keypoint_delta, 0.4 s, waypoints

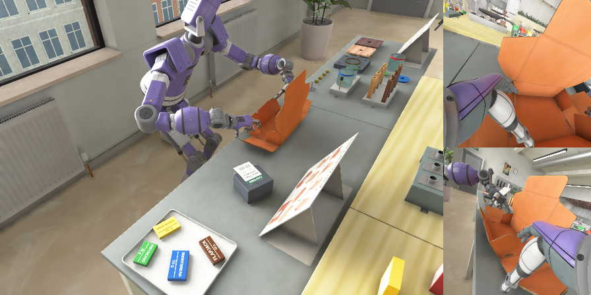R 92 852 1194, 24 91 33, 91 -32 24, 96, tips 15 -8 124, 24 108 123, 7 102 126, -10 41 66. L 313 834 1419, -51 60 -62, -84 -18 52, 96, tips 15 12 123, 23 -99 126, 6 -108 125, -10 -40 66. Base. Camera 925, -2 62 78, 100 3 0

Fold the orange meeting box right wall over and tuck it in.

R472488515504499501496502500t500500500i500492503m500500500r500500500 L498506500498497504496503504t500499500i491501500m504506502r500500500 B500500500
